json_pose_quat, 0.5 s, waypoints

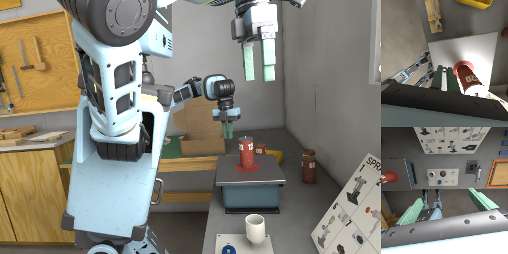R 357 -298 514, 0 0 -100, 0 -100 0, 110. L 375 199 253, 0 0 -100, 82 -57 0, 12. Base. Camera 194 -794 531, 2 98 -21, 99 -5 -12
{"right": {"position": [0.357, -0.298, 0.514], "rotation": [0.000, -1.000, 0.000, -0.001], "gripper": 0.110}, "left": {"position": [0.375, 0.199, 0.253], "rotation": [0.001, -0.885, -0.466, -0.001], "gripper": 0.012}, "base": [0.000, 0.000, 0.000]}

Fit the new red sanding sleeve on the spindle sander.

{"right": {"position": [0.358, -0.299, 0.514], "rotation": [0.001, -1.000, 0.000, -0.001]}, "left": {"position": [0.423, 0.119, 0.297], "rotation": [0.002, -0.949, -0.316, 0.002], "gripper": 0.000}}
